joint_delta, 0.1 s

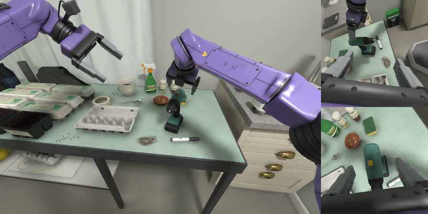R joints 122 10 84 64 59 102 40, 637 -23 244, 55 -2 -84, -27 -95 -16, 93. L joints 148 43 52 65 23 -108 120, 528 214 359, 9 -75 -65, -86 27 -43, 94. Torso joints 558. Camera 138 10 491, 81 9 -58, 11 -99 0

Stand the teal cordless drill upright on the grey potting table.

R550513503506516548467500 L500500500499500500500500
